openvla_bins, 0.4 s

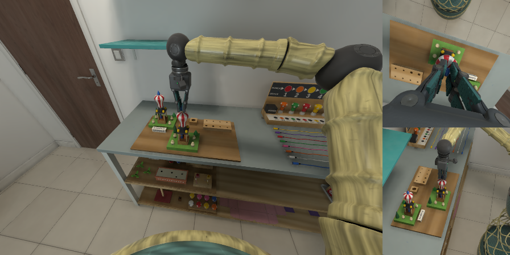R -42 -97 600, 0 79 62, -99 -8 11, 11. Camera 555, 0 -78 -62

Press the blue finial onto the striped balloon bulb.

129 133 132 128 128 128 1
